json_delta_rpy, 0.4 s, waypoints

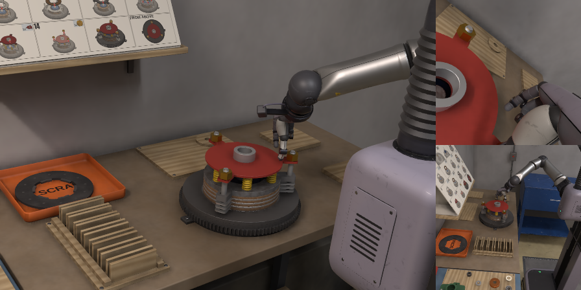R 518 -229 132, -1 1 -100, 86 -51 -1, 41, tips 17 -2 102, 13 68 105, 5 37 62, -8 34 55. Base. Camera -335 640 676, 71 -57 -41, -60 -80 8

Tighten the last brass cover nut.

{"arm": {"position": {"x": -32.6, "y": -7.3, "z": 1.3}, "rotation": {"roll": -0.1, "pitch": -0.6, "yaw": -0.1}, "grip": 0.37, "thumb": {"thumb_x": -4.0, "thumb_y": 11.0, "thumb_z": 3.0}, "middle": {"middle_x": 0.0, "middle_y": 0.0, "middle_z": 0.1}, "ring": {"ring_x": 0.0, "ring_y": 0.0, "ring_z": 0.1}}}
